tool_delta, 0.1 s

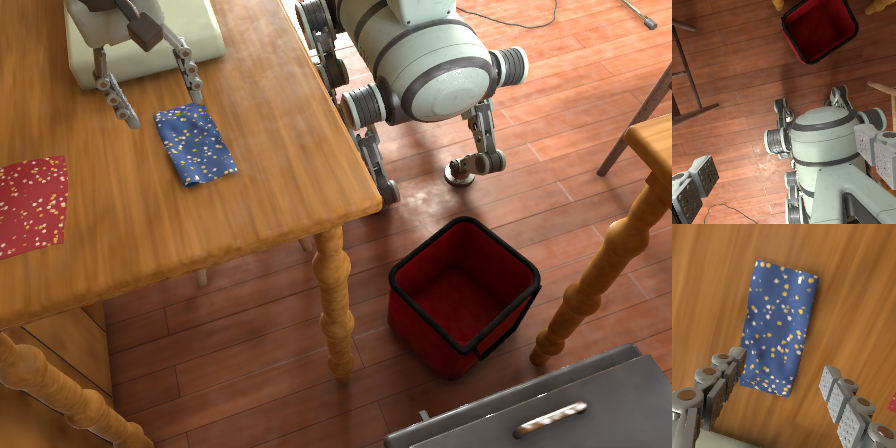R -236 444 502, 4 100 3, -89 5 -44, 70. L 371 343 827, 0 100 0, -94 0 -33, 116. Camera 1276, -4 82 57, 100 4 0

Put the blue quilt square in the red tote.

R511501496502500500500 L500500500
